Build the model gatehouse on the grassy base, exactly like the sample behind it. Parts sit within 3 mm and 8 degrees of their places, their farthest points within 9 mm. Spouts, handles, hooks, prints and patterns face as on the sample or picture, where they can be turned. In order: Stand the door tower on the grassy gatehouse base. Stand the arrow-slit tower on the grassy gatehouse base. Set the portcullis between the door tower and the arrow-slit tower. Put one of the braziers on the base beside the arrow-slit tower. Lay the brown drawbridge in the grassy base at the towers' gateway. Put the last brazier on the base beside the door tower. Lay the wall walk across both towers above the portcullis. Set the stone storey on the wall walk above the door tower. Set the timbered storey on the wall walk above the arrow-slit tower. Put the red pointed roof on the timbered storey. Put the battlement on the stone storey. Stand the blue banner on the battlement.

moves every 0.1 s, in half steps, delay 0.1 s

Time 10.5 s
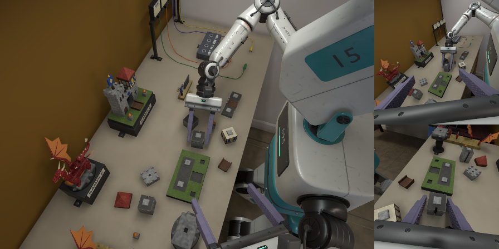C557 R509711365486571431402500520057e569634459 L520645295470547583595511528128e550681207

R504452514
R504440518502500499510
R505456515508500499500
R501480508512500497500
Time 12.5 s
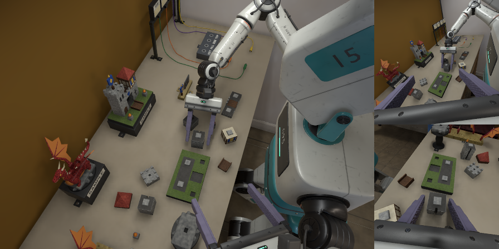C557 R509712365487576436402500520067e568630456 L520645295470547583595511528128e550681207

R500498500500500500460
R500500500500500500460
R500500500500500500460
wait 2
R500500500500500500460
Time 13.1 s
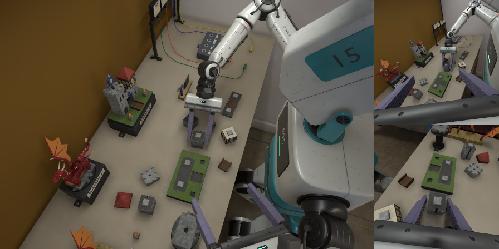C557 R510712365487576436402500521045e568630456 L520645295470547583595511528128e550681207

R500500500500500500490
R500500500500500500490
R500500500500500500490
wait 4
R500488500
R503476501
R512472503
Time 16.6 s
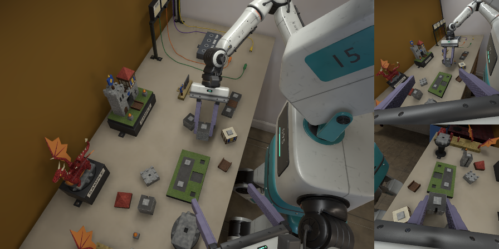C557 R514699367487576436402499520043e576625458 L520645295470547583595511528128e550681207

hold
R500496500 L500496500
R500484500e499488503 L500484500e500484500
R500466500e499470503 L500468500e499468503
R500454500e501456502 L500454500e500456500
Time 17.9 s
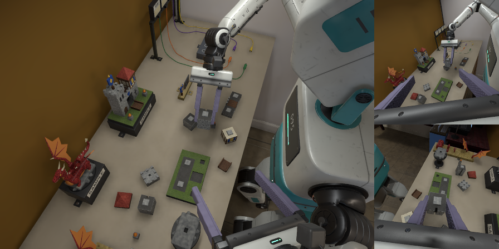C557 R514678366487576436402499520043e576606458 L520625295470547583595511528128e550660207

hold
hold
R500496500
hold
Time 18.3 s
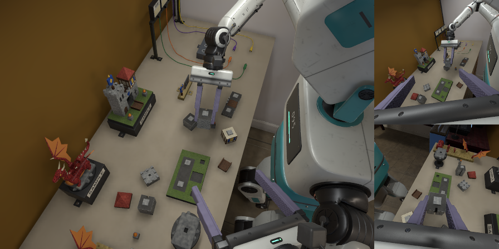C557 R514678366487576436402500520043e576605458 L520625295470547583595511528128e550660207

B493500492
B480500476
B468501462
R505496502 L507496501 B465501458
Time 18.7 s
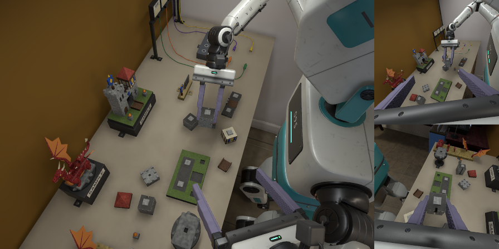C557 R518679369485576437403500522043e583605458 L521625297473547584596511525128e550660208

B473501467
B488501485
L495502499
hold
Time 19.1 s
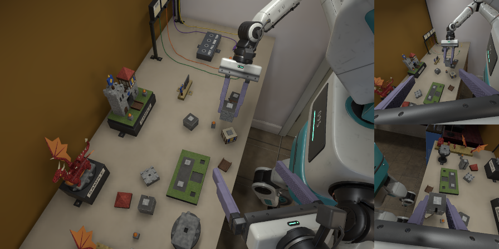C557 R534678374478576438405499532043e607605457 L531624302480547586598511516128e549660211

hold
hold
L500500500
hold
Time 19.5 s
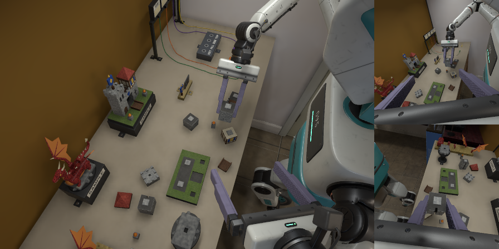C557 R533678374479576438405499531043e605605457 L530624302480547586598511516128e549660211

hold
hold
hold
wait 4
R509496507500502500500
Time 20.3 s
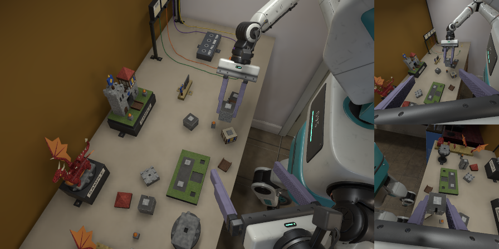C557 R533678374479576438405499532043e606605457 L530625302480547586598511516128e549660211

R519494517502506499500
R537488531503512498500
R552482546505516497500
R566478556507520496500
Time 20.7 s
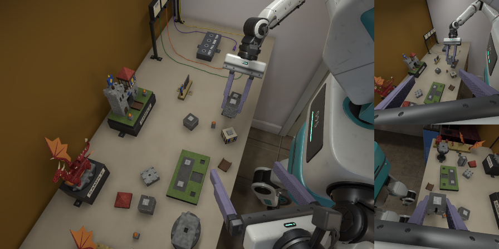C557 R538676379475577441407500538043e613605458 L530625302480547586598511516128e549660211

R572476562507522496500
R568480560505520497500
R560484555502520499500
R539496547494516501500
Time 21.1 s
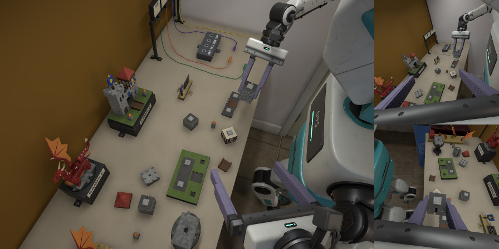C557 R553672392468579448415499552043e638616463 L530624302480547586598511516128e549660211

R507512531483510510500e527688498
R476528514476504514500e511656484
R456536500472500516500e507600480
R441536483472496519500e496550489
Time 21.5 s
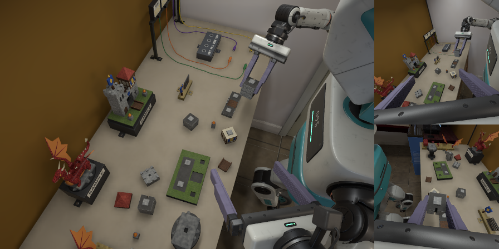C557 R552675397458568439418500557043e646654463 L530625302480547586598511516128e549660211

R433538472474494520500e474548492
R428536461479494515500e447570489
R429530447486492511500e423580483
R434526432494492506500e406572479
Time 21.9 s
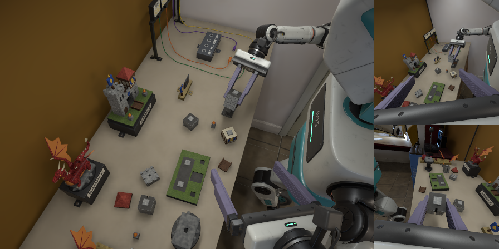C557 R538683390455550426415501553043e640667460 L530624302480547586598511516128e549660211

R442520421504492500500e391556476
R444514417510492494500
R446514416512492493500
R446514416513492495500
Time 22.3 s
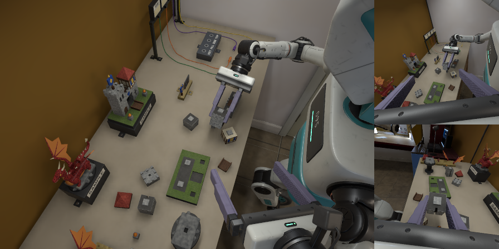C557 R525688372461553425411500546043e617680455 L530625302480547586598511517128e549660211

R446514416513492495500
R446512416513492495500
R447512418513492495500
R445514419513492495500
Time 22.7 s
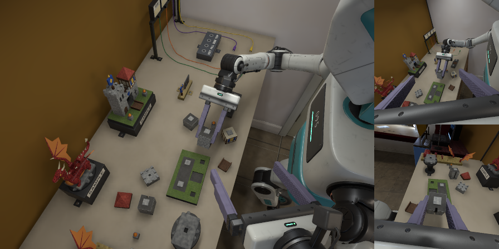C557 R513691353469562428408500540043e591683444 L530625302480547586598511517128e549660211

R444514417513492495500
R446512416514494496500
R445512419514494496500
R448518424512494497500
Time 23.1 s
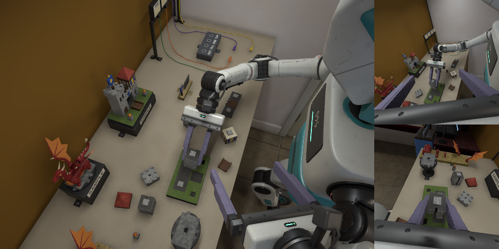C557 R502695335476571433406500534043e571679428 L530625302480547586598511517128e549660211

R456528433510494497500
R468532454508496498500
R482528478
R494520494
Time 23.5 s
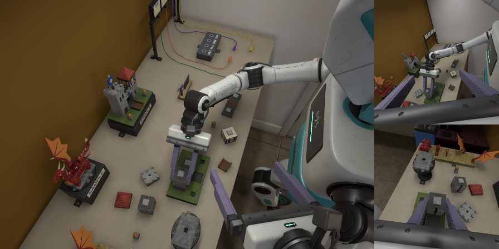C557 R493701322481576438404500529043e560674413 L530625302480547586598511517128e549660211

R500510500
hold
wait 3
R498498501
hold
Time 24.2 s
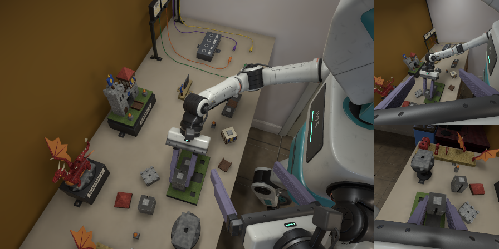C557 R493703322480576438405500530043e560675412 L530625302480547586598511516128e549660211

hold
hold
R502504499
R502508496497500499500
R502510496
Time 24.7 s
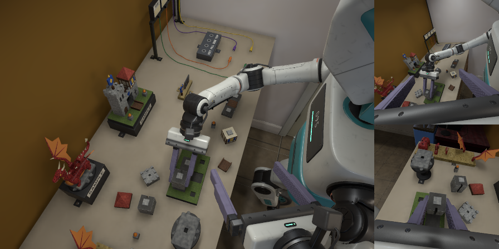C557 R493704322480576438405500530043e560675412 L530625302480547586598511516128e549660211

R500510500
R500512500
R500514500e506512494
R500518500
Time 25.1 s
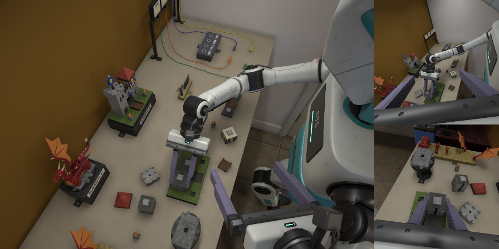C557 R493706322481575437405501530043e561676412 L530625302480547586598511516128e549660211

R500522500
hold
R500520500
hold
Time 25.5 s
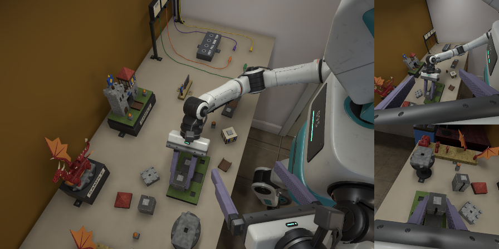C557 R493707322481575437405500530043e561677411 L530624302480547586598511516128e549660211

hold
R500510500 L488508495500496500500
R500502500500500500514 L474518492499492498500
R500500500 L455532487499484498500
R500498500 L439544480497476499500
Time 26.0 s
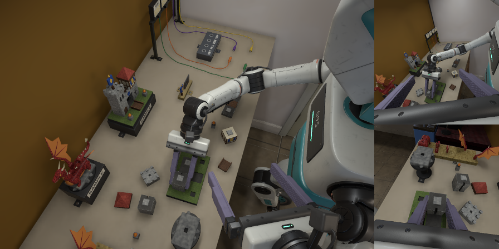C557 R493707322481575437405500530043e561677411 L528627301478548585598511519128e549662211

R501488502 L423556476496470498500
R501472506 L412560473496468498500
R503448512 L407560472496468498500
R501430521 L403558474496466498500
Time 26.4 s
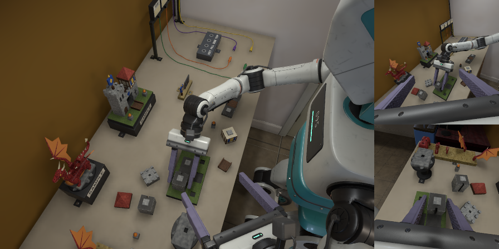C557 R493704322481575437405500530057e561676412 L512638296462549578592510538128e551673215

R494432541503500498500 L405554477496464498500
R484444563506500499470 L408550482496464498500
R474468582506500499500 L416546487498462497500
R468490595505500497500 L423542492498462497500
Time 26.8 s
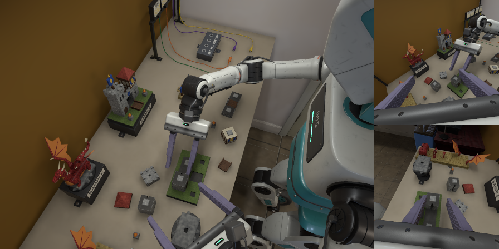C557 R492690331481576438405500530057e558668417 L491650291445552565579509560128e554678216

R468500603505502497500 L432536496498462497500
R470500603506502499500 L441532498498462497500
R480500604509502499500 L452528501499462498500
R490502606508502498500e515488533 L457526502499462498500
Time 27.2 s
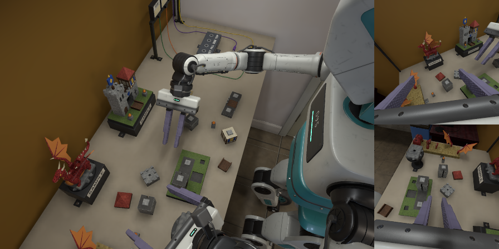C557 R485689353481579442405500531027e560663424 L476659290431555546560507580128e553674215

R500500607508502498500e519492535 L464526505498462497500e455480518
R509502606508502498500 L469524507500462496460
R516502606508502498500 L476522507500462496460
R524502604508502498500 L482522508500464496460
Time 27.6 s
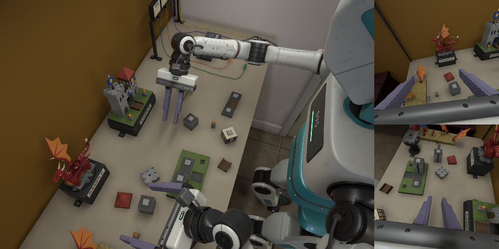C557 R485689376482583447405500532027e564661433 L468664291422558524534507594128e544670218

R526500603508502498500 L486522511500464496460e445504556
R524500604508500498500 L491522512500464496469e448488549
R524500604507500496500 L495522512500464496500e451482547
R525500601507502496500 L500522512502464496500e455480550
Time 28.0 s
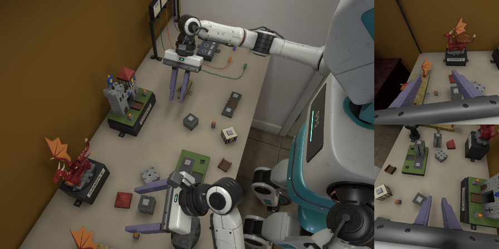C557 R490689399482586451406499533027e571659442 L464669293420560502507506600088e532670231

R523502593508502498500 L502520511502466496500e460478542
R520502586508500498500 L504518511502470496500e463458531
R518502582505500497500 L505518513502472496500e463418515
R519502584505502497500 L506520510502472496500e464394517
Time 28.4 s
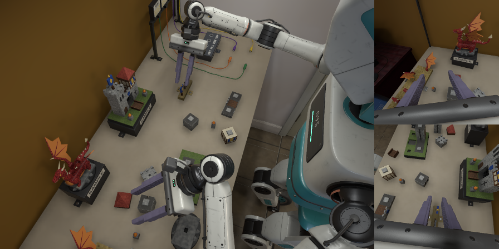C557 R495689420484588456406500534027e577655448 L465673295424562482481505598068e523664240

R521506583508502498500 L507520508502470496500e468396528
R517526571 L511522510504466495500e471402541
R511548554504502500500 L512522512504464495500
R506550529503502498500e509514504 L510522513504464495500e478436562
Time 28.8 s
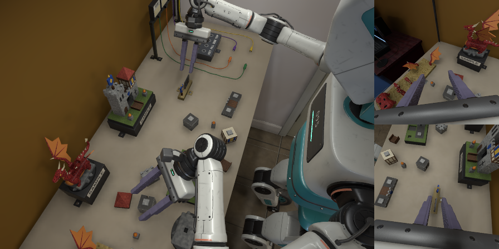C557 R499691438485590459406500535027e580653451 L466678298431564466459504591068e515642246

R500534507e503512498 L509524516504464495500e484440563
R499516498 L508520514503462498500e488454565
R499506498 L509522516503462498500e490476562
L507522517505464497500e493480560
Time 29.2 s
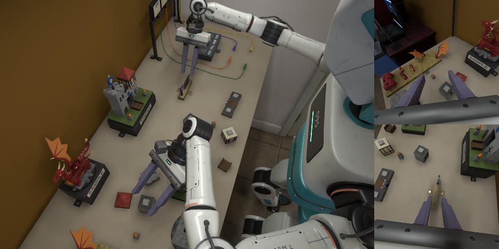C557 R500699441485591461406500535027e581656451 L468683301445567450435503576068e511630260

L505524516506464499500e497480558
L500522516506464499500e499484557
L499522517504464500500e501486557
L496522516504464500500e503488561
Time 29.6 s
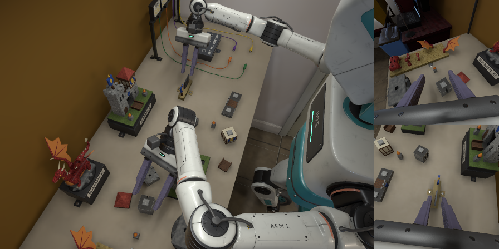C557 R500699441485591461406500535027e581656451 L469687304462569439416502554068e510626273

L496524516504464500500e507490559
L494530513504466500500e506502554
L493536511505470501500e503516549
L493536504503480501500e503520528
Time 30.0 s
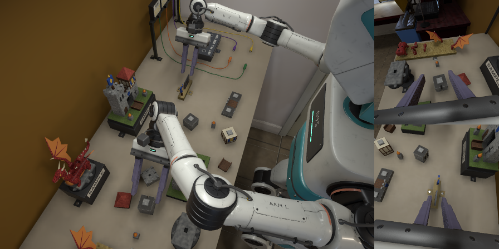C557 R500699441485591461406500535027e581656451 L468693307480571433404501529068e511625287

L496530498503492501500
L498516497
hold
hold
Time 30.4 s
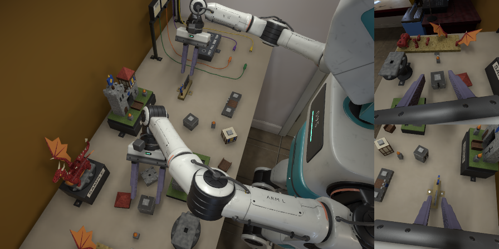C557 R500699441485591461406500535027e581656451 L467699308487572432402500520068e511629290

hold
hold
L499500498500506500500
L497502499502514499500
L497502499506524499500
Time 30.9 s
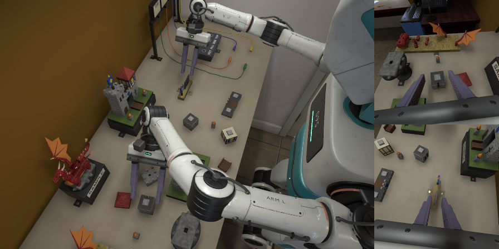C557 R500699441485591461406500535027e581656451 L467699307485572433402500522068e511628290

L496500498508532498500
L496500498505534497500
L497500499505534497500
L497500499507534496500
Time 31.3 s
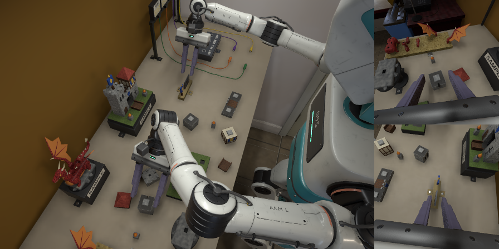C557 R500699441485591461406500535027e581656451 L466699307472575440409500542068e511624281

L497500499507534496500
L497502499506534494500
L498502501506534494500
L498500501506534494500
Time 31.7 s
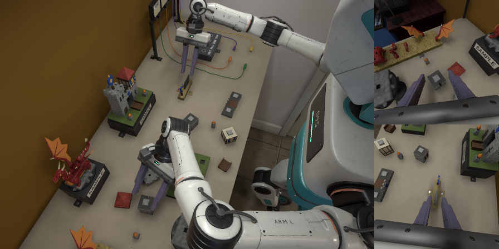C557 R500699441485591461406500535027e581656451 L466700307460579453424500565068e511621270

L500500500504534495500
L500500500504534495500
L500502500503534494500
L502502499503534494500e513492455
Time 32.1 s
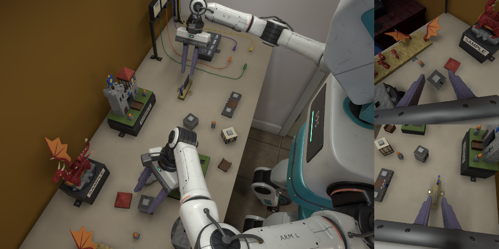C557 R500699441485591461406500535027e581656451 L466700307453582468443500582068e513620260

L502500499503534494500
L503500501503534494500
L502502499502534492500
L500500500502534492500
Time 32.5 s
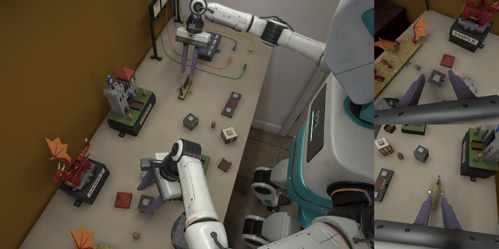C557 R500699441485591461406500535027e581656451 L466700307450585482467500594068e516619250

L503500501502534492500
L504500500500534493500
L503500498500534493500
L503502498500534493500
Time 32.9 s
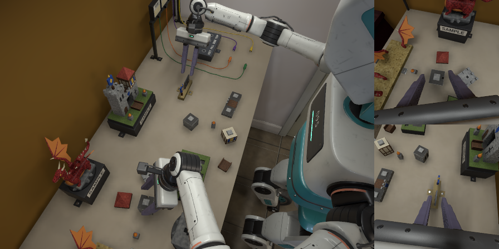C557 R500699441485591461406500535027e581656451 L467700307453588496493500600068e520620241

L504502500500532493500
L503500501500526496500e512498481
L502500499500518496500
L502500499
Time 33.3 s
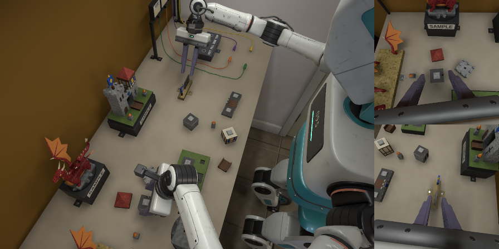C557 R500699441485591461406500535027e581656451 L467700307457590507516500599068e523621234

L500500500500502500500
L500500500
hold
hold
